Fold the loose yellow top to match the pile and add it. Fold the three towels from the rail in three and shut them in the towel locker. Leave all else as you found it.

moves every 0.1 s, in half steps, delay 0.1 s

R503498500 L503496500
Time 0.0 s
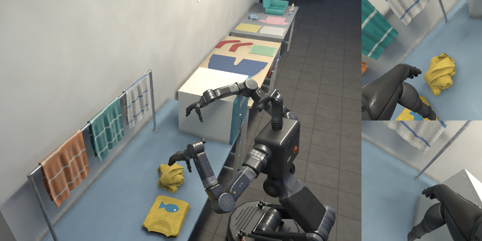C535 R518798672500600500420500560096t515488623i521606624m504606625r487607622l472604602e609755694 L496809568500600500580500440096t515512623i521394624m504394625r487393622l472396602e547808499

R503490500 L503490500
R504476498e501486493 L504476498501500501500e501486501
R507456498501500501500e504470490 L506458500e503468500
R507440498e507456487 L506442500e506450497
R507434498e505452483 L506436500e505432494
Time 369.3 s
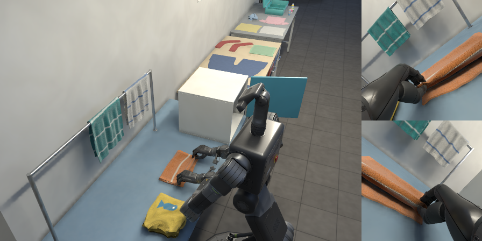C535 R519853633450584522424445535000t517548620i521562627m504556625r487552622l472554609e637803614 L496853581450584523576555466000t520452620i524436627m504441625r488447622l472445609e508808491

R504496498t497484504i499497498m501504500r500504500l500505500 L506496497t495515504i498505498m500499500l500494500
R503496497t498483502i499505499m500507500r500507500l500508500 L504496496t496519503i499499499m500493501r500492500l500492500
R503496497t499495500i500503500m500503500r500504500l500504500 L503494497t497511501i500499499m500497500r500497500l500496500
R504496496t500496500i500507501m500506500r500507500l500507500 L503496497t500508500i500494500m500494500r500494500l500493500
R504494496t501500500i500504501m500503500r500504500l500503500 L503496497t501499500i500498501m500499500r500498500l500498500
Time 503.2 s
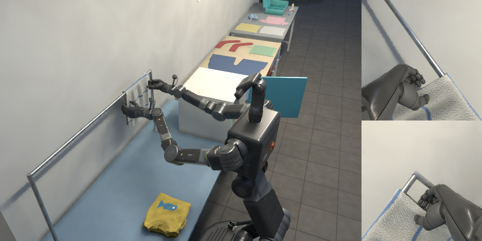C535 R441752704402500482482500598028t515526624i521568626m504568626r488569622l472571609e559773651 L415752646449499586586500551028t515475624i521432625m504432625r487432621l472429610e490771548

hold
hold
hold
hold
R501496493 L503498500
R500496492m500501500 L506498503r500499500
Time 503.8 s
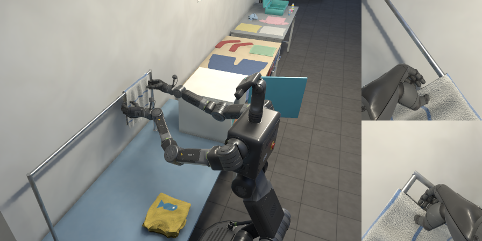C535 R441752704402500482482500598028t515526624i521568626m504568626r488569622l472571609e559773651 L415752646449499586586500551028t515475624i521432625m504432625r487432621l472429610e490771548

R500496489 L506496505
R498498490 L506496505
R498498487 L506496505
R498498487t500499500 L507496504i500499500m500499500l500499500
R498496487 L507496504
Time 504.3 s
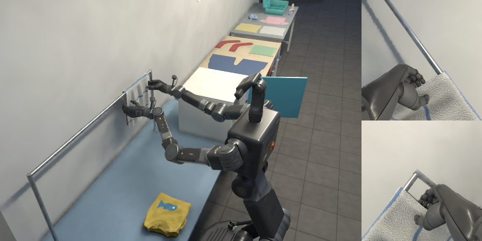C535 R441752702402500482482500598028t515525624i521568626m504569626r488569622l472571609e559774649 L416752648449499586586500551028t515475624i521432625m504432625r487431621l472429610e491770549

R497498489 L506496505499500501500
R497498489500498500500 L506498505
R498498490 L506498505e499486507
R501496493
hold
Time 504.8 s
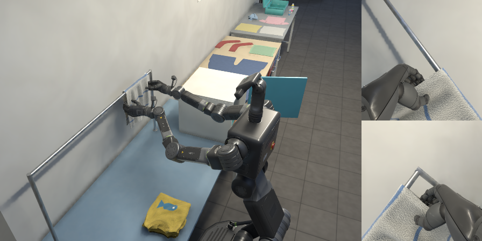C535 R440752700402500481481500598029t514525624i521568626m504569626r488569622l472571609e558774648 L417752650449500586586501551029t515475624i521431625m504431625r487431621l472429609e491769551

L501498496
hold
hold
hold
hold
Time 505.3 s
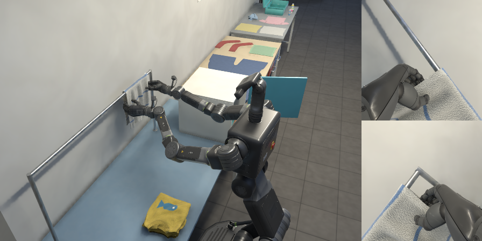C535 R440752700402500481481500598029t514525624i521568626m504569626r488569622l472571609e558774648 L417752650449500586586500551029t515475624i521431625m504431625r487431621l472429609e491768551

hold
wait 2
Rt501501500i500498500m500498500r500499500l500499500 Lt500499500i500501500m500501500r500501500l500501500
Rt501505500i500494500m500494500r500495500l500495500 Lt500495500i500505500m500505500r500505500l500505500
hold
Rt500505500i500494500m500494500r500495500l500495500 Lt500496500i500505500m500505500r500505500l500505500
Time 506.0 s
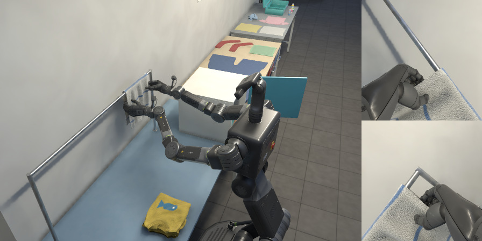C535 R440752700402500481481500598023t515527624i521565626m504565626r488566622l472568609e558774648 L417752650449500586586500551024t515472624i521434625m504434626r487434622l472431610e491768551

Rt500504500i500494500m500494500r500495500l500495500 Lt500496500i500505500m500505500r500505500l500506500
Rt500504500i500494500m500494500r500495500l500495500 Lt500496500i500505500m500505500r500505500l500506500
Rt500504500i500494500m500494500r500495500l500495500 Lt500496500i500506500m500505500r500505500l500506500
Rt500505500i500494500m500494500r500495500l500494500 Lt500496500i500506500m500506500r500505500l501506500
Rt500505500i500493500m500494500r500495500l500494500 Lt500496500i500506500m500506500r500505500l501506500
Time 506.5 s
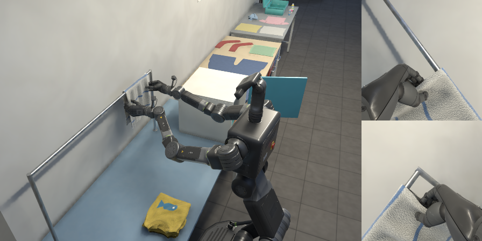C535 R440752700402500481481500598007t515534624i521556626m504556626r488559622l472560609e558774648 L418752650449500586586500551010t515466624i521442626m504442626r487441622l472440610e491768551

Rt500505500i500493499m500494499r500495500l500494500 Lt500495500i500506500m500506500r500505500l500506500
Rt499505499i500493498m500494499r500495500l501494500 Lt500495500i500506500m500506500r500505500l500506500
Rt499507499m500495499r500495500l501494500 Lt500494500i500507499m500506500r500505500l500506499
Rt500506498i500495498m500499499r500494500 Lt500492499i500507498m500506499r500506500
Rt502524491i498486495m501495497 Lt501483494i499511496m500506497
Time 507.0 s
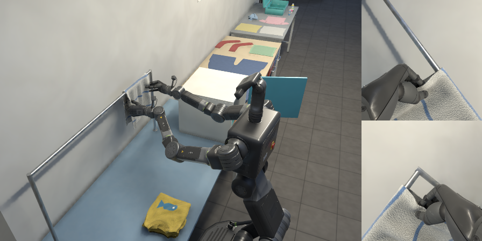C535 R440752700402500481481500598000t515536625i522551626m504549626r488550622l473550610e558774648 L418752650449500586586500551002t515465626i521447626m504448627r487450622l472451609e491768551

Rt505539480i497477489m501490494 Lt504466484i498520491m501511493
Rt507546472i497472485m501487492 Lt507453472i497529485m502515490
Rm502488493 Lt507452471m502515491
hold
Lt507454472
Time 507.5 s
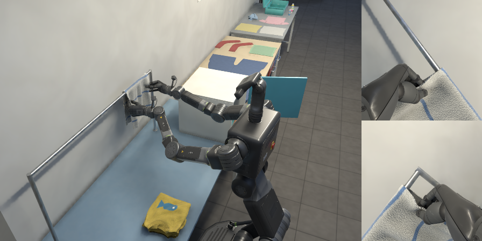C535 R440752700402500481481500598000t515539624i521551626m505549625r488547622l473549609e558774648 L417752650449500586586500551000t515461625i521447626m503449626r487453622l472451609e491768551

Li496530484
hold
Ri496472485m500487493
hold
Rt506545473
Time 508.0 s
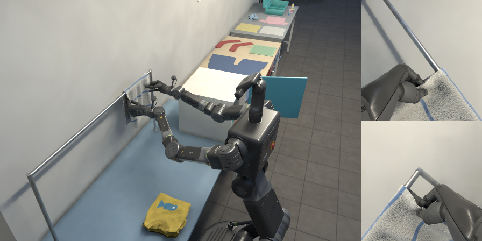C535 R440752700402500481481500598000t515539624i522551626m505548625r488547622l473549609e558774648 L417752650449500586586500551000t516461625i522447626m503449626r487453622l472451609e491768551

L501498496
hold
hold
hold
hold
